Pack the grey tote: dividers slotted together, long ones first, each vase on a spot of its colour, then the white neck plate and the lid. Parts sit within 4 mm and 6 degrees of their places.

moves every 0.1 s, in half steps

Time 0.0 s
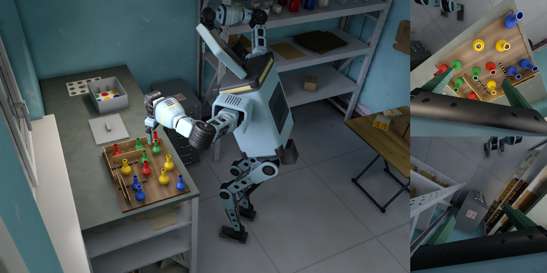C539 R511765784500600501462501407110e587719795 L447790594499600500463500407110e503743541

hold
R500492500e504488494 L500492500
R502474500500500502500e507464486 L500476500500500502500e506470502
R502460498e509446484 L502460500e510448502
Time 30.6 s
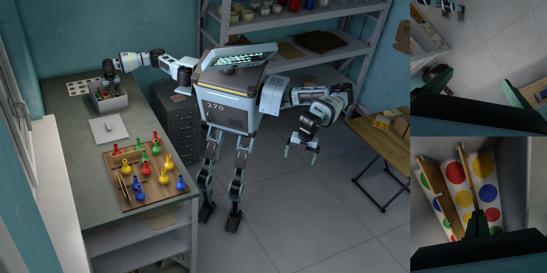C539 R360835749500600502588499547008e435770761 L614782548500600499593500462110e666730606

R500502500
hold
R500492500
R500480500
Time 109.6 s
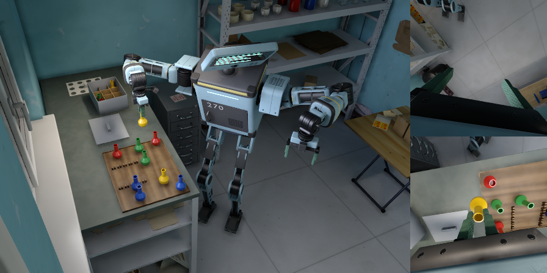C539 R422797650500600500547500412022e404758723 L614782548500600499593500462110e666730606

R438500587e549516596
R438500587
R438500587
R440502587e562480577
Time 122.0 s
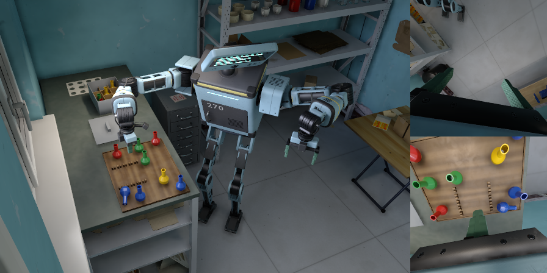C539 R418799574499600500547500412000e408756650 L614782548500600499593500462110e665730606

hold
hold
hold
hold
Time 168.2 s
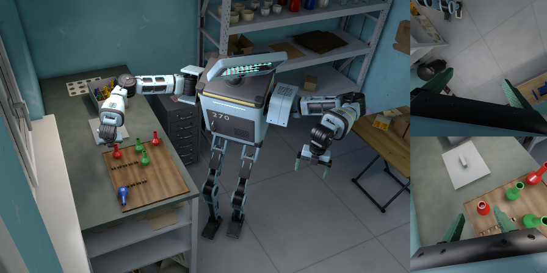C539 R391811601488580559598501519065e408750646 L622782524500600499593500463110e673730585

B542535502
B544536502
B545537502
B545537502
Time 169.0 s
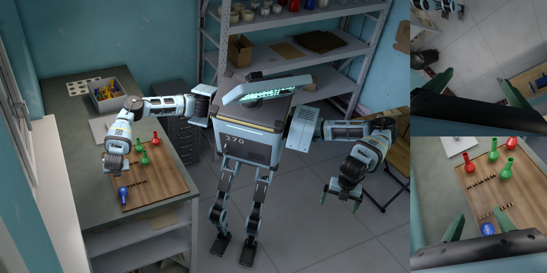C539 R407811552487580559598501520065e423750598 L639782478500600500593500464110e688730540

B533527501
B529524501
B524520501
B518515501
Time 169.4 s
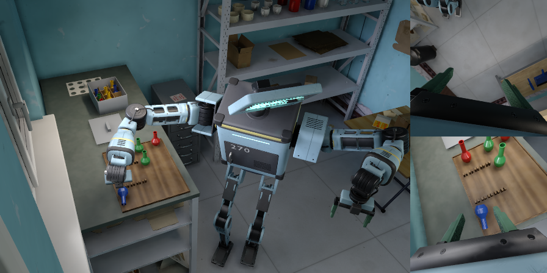C539 R412811537487580559598501521065e428750581 L644782463500600500594500465110e694730524

B512510501
B507505501
hold
hold
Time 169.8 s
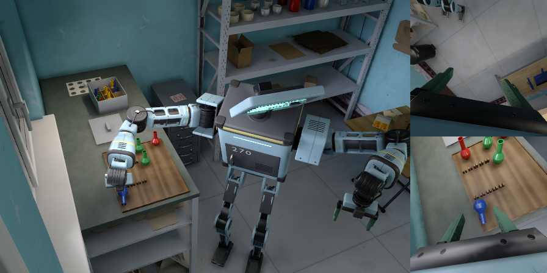C539 R413811534487580558598501521065e429750577 L645782461500600500594500465110e695730520

hold
hold
hold
R500512500502500500495
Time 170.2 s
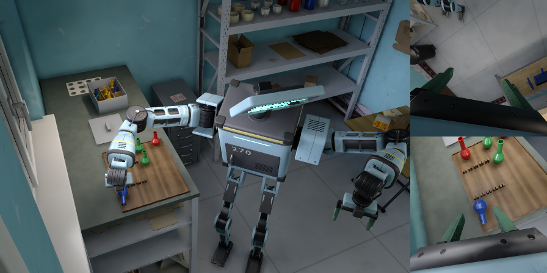C539 R413811534487580558598501521065e429750577 L645782461500600499594500465110e695730520

R498528502506500502479
R498552506512500503500
R498572506516500503484
R498586504516500503500
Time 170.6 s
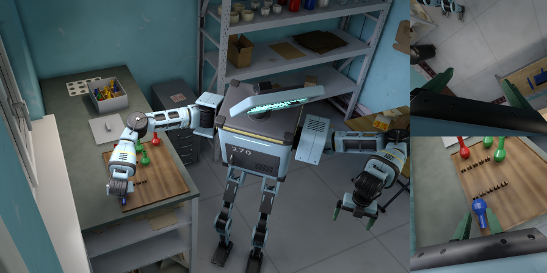C539 R412823535486574566598500521034e430755572 L645782461500600499594500465110e695730520

R498588502512500503500
R498572502e511534471
R500550502e507518484
R500532500
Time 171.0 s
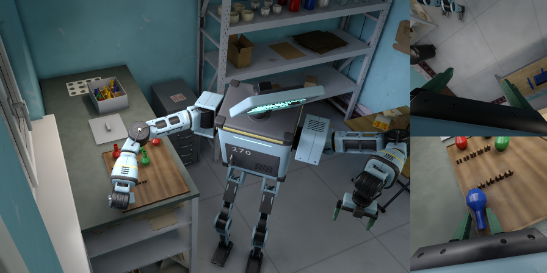C539 R412837536485571569598501521034e433763566 L645782461500600499594500465110e695730520

R500522500
R500514500
R500506500500500500500
hold
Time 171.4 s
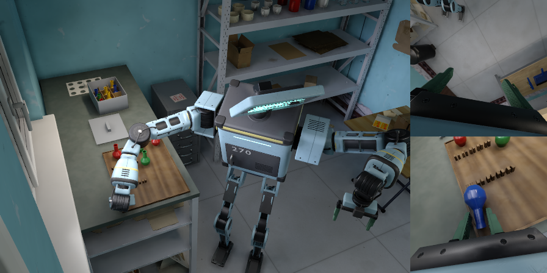C539 R412840536485571569598501521034e433765565 L645782461500600499594500465110e695730520

hold
R500498500500500500466
hold
hold
hold
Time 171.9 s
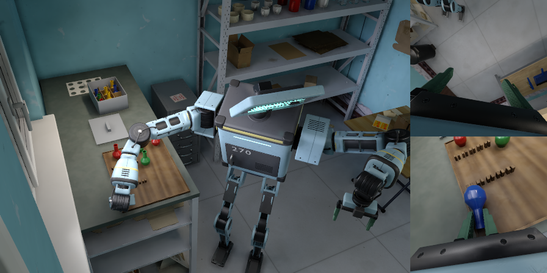C539 R412840536485571569598501521021e433765565 L645782461500600499594500465110e695730520

hold
hold
R500488500
R500474500
R500458500496498498500
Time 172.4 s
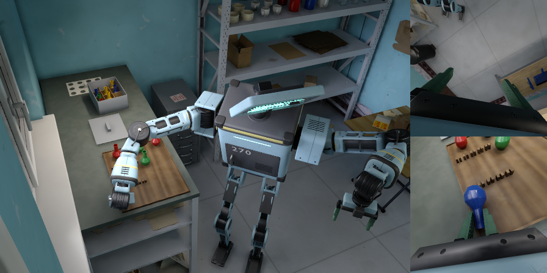C539 R412836536485571569598501521021e433763566 L645782461500600499594500465110e695730520

R502452502490498498500
R502460504480498495500
R504474506472496493500
R504484504468494492500
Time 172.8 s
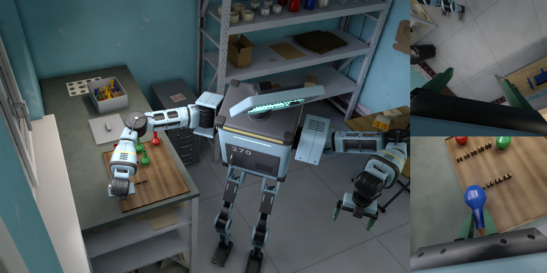C539 R413829536486582555597501524021e429758577 L645782461500600499594500465110e695730520

R506490504466494492500
R506494504466494492500
R506496504466494492500
R506496504465494490500
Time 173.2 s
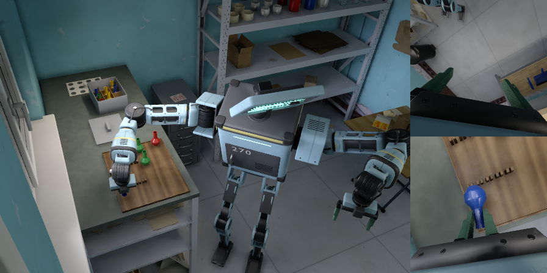C539 R414827537490595531596501528021e426757593 L645782461500600499594500465110e695730520

R506496504467494490500
R506496502467496490500
R506498502465496490500
R506498504465494490500
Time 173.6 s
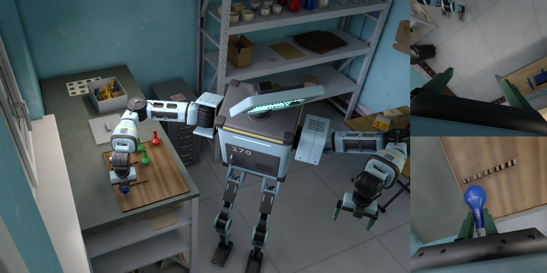C539 R416827537496600509595501531021e426759608 L645782461500600499594500465110e695730520

R508498504467494488500
R508498504467494488500
R506500504467494488500
R506500504465494488500
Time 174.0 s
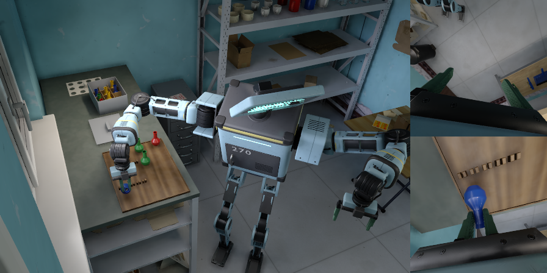C539 R417826538505599484594501535021e428761622 L645782461500600499594500465110e695730520

R508498504467494488500
R508496504467494486500
R510496504467494486500e522516549
R508496504467494486500e522518547
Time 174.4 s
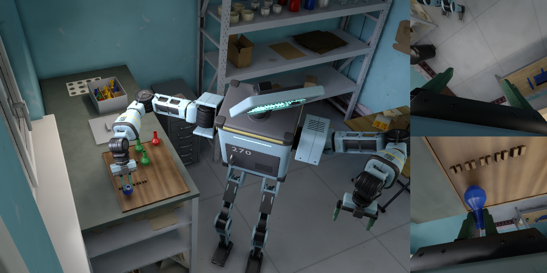C539 R419826539517589458592501540021e432764634 L645782461500600500594500465110e695730520

R508494504467494486500e520518539
R508494506467494486500
R508496508467494486500
R506494506467494486500
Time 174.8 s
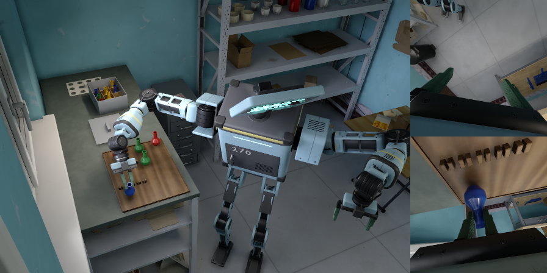C539 R421825540529574439590501543021e436768642 L645782461500600499594500465110e695730520

R506496506469494483500
R508498506471496485500
R506502506473496487500
R504506504480496491500
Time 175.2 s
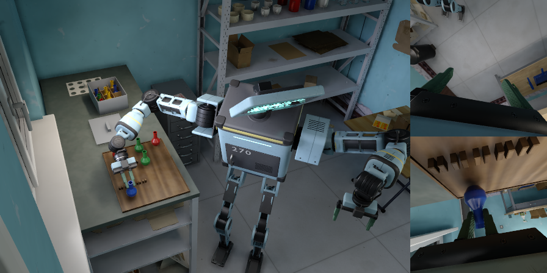C539 R423825542538556426589501546021e439772646 L645782461500600499594500465110e695730520

R502510502488498495500
hold
hold
hold
hold
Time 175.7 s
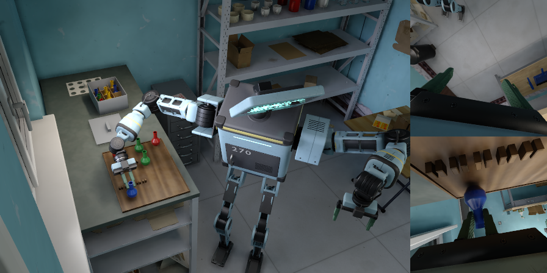C539 R423826542539553425589501546021e440773646 L645782461500600499594500465110e695730520

R502508500
R502516502
R500516500
R498512500
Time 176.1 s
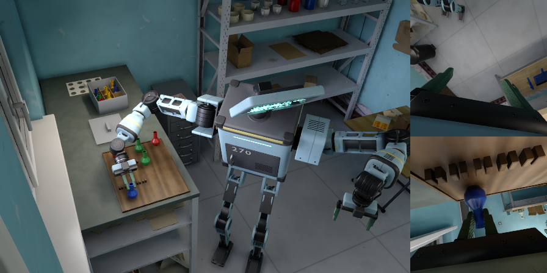C539 R423828542539553425589501546021e439773645 L645782461500600499594500465110e695730520

R500508500
hold
hold
R500508502502500500521
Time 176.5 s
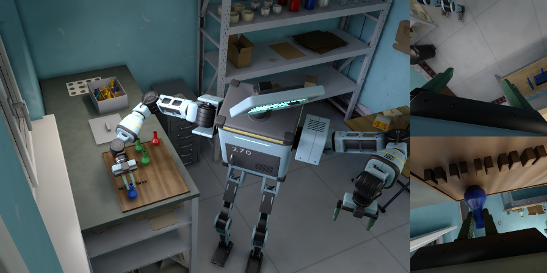C539 R423828542539553425588501547021e439774645 L645782461500600499594500465110e695730520

hold
hold
hold
hold
hold
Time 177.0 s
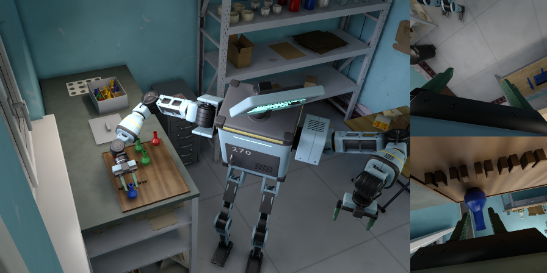C539 R423829542539553425588500547042e439773645 L645782461500600499594500465110e695730520

hold
R500498500504500502500
R500496498508500506500
R500494498516500509500
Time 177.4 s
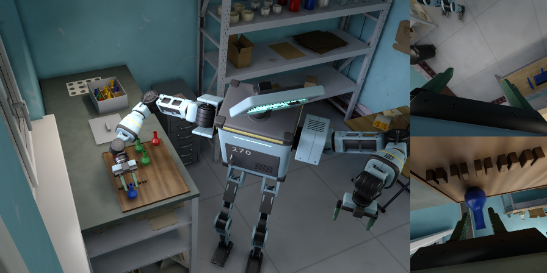C539 R423829542538556427589501547042e439772645 L645782461500600499594500465110e695730520

R500492500525500513500
R500488500529500515500
R502486500533500516500
R502486500533500518500
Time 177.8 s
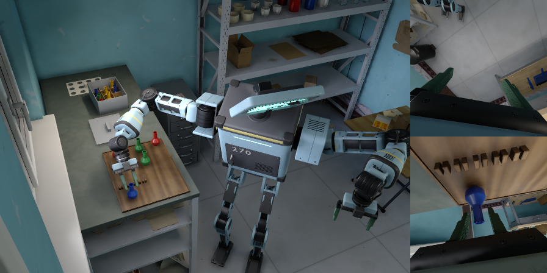C539 R423826542531574440588501547042e437767643 L645782461500600499594500465110e695730520

R500486500533500518500
R500484502533500516500
R498484502533500516500
R500484502535500516500
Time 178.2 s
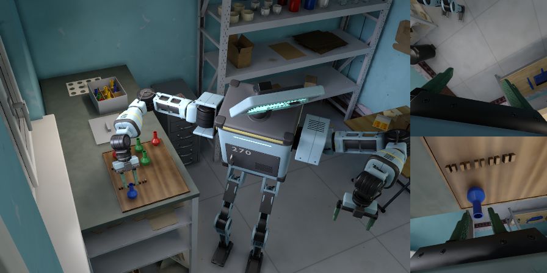C539 R423823542520589460588501547042e434764637 L645782461500600499594500465110e695730520

R500484502535500516500
R500482502533500518500
R500482502533500518500
R498482502531500517500
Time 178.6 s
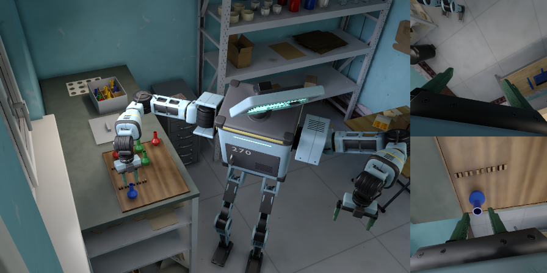C539 R423819542507598484588501547042e430762628 L645782461500600499594500465110e695730520

R498484502527500513500
R500488500520500509500
R500492500512498505500
R500496500506498504500
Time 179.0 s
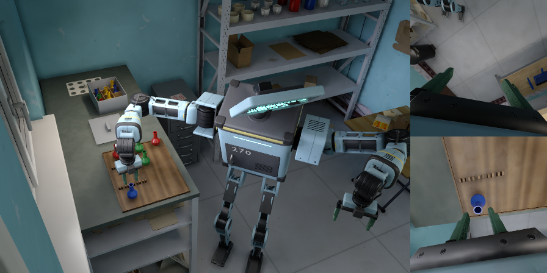C539 R422816542500600499588501548042e427760620 L645782461500600499594500465110e695730520

hold
hold
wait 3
R500502502
hold
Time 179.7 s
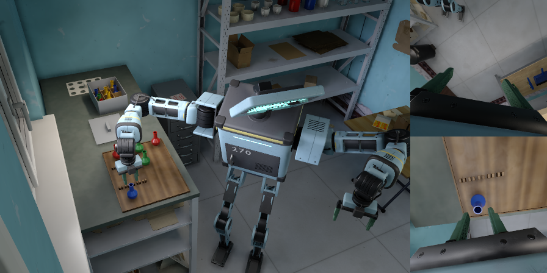C539 R423816543499600500588501548042e427760620 L645782461500600499594500465110e695730520

hold
hold
R498508500500502500500
R498518498
R498530498
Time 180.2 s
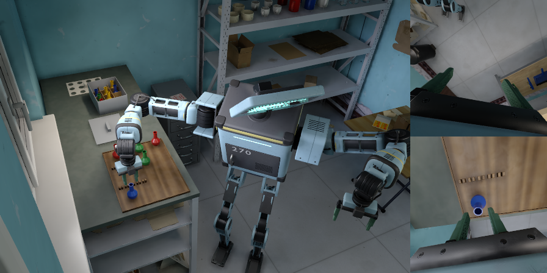C539 R422818543499600500588501547042e427760620 L645782461500600499594500465110e695730520

R498536498
R498530498
R500520498
R500512500
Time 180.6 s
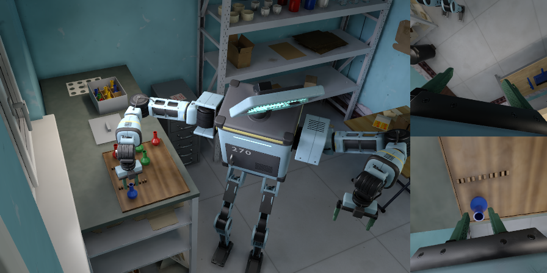C539 R422824542499600500588501547042e427761619 L645782461500600499594500465110e695730520

R500506500
R500502500500502500500
hold
hold
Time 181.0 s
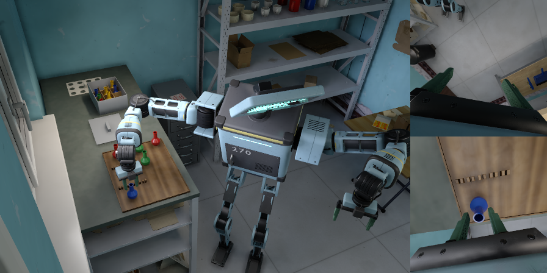C539 R422825542499600500589501547042e427761619 L645782461500600499594500465110e695730520

R500500500500500500460
R500500500500500500460
R500500500500500500460
hold
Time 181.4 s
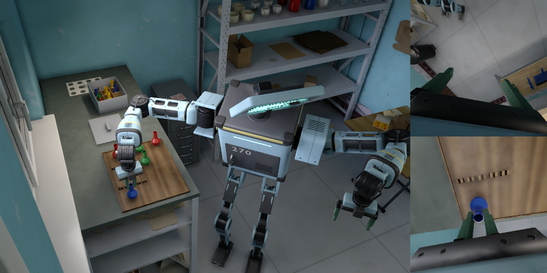C539 R422825542499600500589501547022e427761619 L645782461500600499594500465110e695730520

hold
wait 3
R500486500
R500470502
R500442506
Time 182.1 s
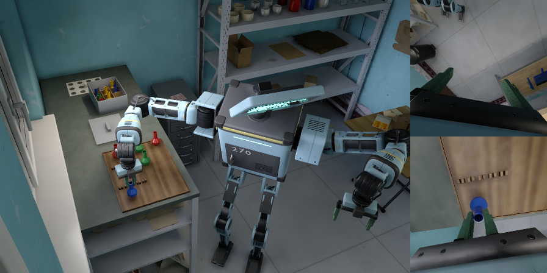C539 R422821543499600500589501546022e427761619 L645782461500600499594500465110e695730520

R501418514500498500500
R502408534500496500500
R501410554500494500500
R500426578500494500500e519512561
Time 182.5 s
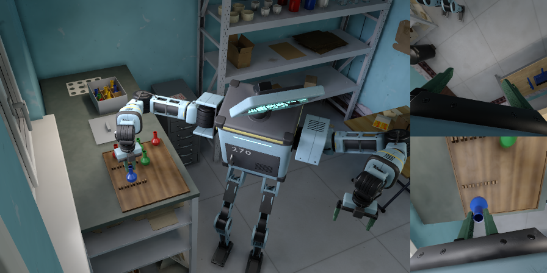C539 R422802551499600499587501549022e429760626 L645782461500600499594500465110e695730520

R500446592500494498500e527526571 Le502506500
R501468596502492498500e531532571
R500482588502492500500e533526567
R499494566502494500500e529514555
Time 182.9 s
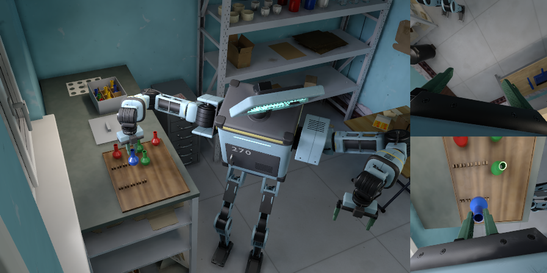C539 R422795571499600500585501553022e436766641 L645782461500600499594500465110e696730520

R500496542e522498537 Le498496500
R499500520
hold
hold
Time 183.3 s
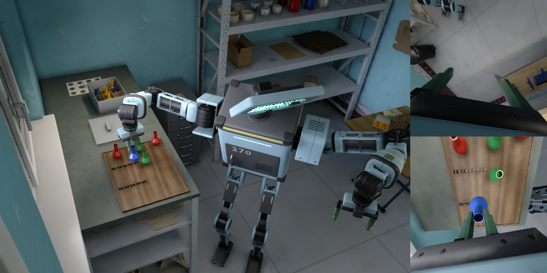C539 R422795574499600500584500554022e438765645 L645782461500600499594500465110e695730520

hold
hold
B498498500
B495495499
B493492499
